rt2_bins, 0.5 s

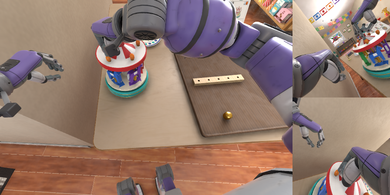R 519 -1 947, 25 15 -96, 83 48 29, 0, tips 21 44 80, 17 48 125, 6 43 75, -10 40 66. L 526 175 908, 43 -24 -87, -76 42 -50, 10, tips 15 -34 125, 21 -60 126, 4 -59 125, -12 -60 122. Base. Head -18 59. Camera 174 -21 1205, 48 -16 -86, -31 -95 0

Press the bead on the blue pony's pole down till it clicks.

0 128 128 120 128 128 128 255 128 128 128 128 128 128 128 128 128 128 128 128 128 128 128 128 128 128 227 128 128 128 128 128 128 128 128 128 128 128 128 128 128 128 128 128
